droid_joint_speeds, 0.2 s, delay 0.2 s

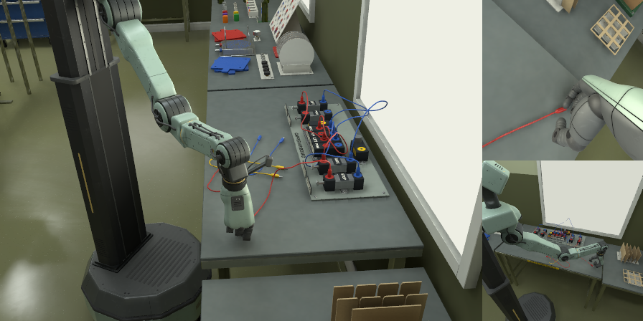R joints 31 46 53 0 -101 27, 638 -295 37, -33 52 -78, 42 -66 -62, 13, tips 22 33 129, 23 79 130, 8 52 90, -13 48 80. Torso joints 635. Base. Camera 1142 -1300 906, -38 77 -51, 91 42 -4

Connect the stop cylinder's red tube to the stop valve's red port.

[-0.17, -0.13, 0.27, -0.46, -0.22, 1.26, 0.89, 0.000, 0.000, 0.000, 0.000, 0.000, 0.000, 0.000, 0.000, 0.000, 0.000, 0.000, 0.000, 0.000, 0.000, 0.000, 0.00]
